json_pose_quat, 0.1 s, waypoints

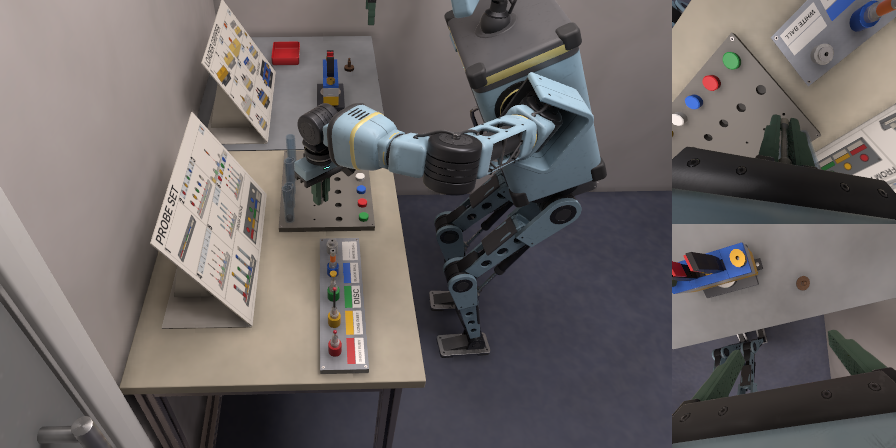R 380 -441 218, 0 0 -100, 0 -100 0, 110. L 538 294 88, 1 0 -100, 80 60 1, 11. Base. Camera 516 1237 935, -1 -71 -70, -100 2 0
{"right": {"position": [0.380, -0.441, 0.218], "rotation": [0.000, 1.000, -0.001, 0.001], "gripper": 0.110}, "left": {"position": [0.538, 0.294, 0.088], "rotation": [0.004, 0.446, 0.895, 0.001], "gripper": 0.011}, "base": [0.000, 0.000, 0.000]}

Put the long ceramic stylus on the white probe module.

{"left": {"position": [0.534, 0.308, 0.087], "rotation": [0.002, 0.242, 0.970, 0.002], "gripper": 0.000}}
